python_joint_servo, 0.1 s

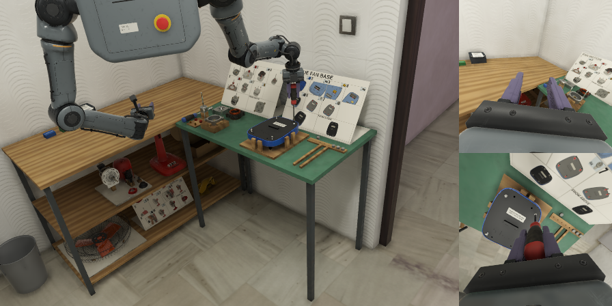R joints 31 10 44 55 70 -74 79, 414 -574 230, 0 0 -100, -19 -98 0, 30. L joints -5 18 -55 80 52 9 -155, 458 118 272, 99 -8 -6, -8 -100 0, 50. Torso joints 746. Base. Camera -1214 -107 933, 86 -7 -51, -14 -98 -11
right.servo_j([0.540, 0.169, 0.777, 0.965, 1.216, -1.295, 1.373])
right.gripper.move(0.030)
left.servo_j([-0.081, 0.311, -0.965, 1.393, 0.907, 0.155, -2.697])
left.gripper.move(0.050)
torso.move(0.746)
base.move(0.000, 0.000, 0.000)

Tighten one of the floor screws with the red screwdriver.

right.servo_j([0.632, 0.143, 0.939, 0.929, 1.281, -1.132, 1.693])
right.gripper.move(0.000)
left.servo_j([-0.082, 0.313, -0.965, 1.396, 0.907, 0.154, -2.697])
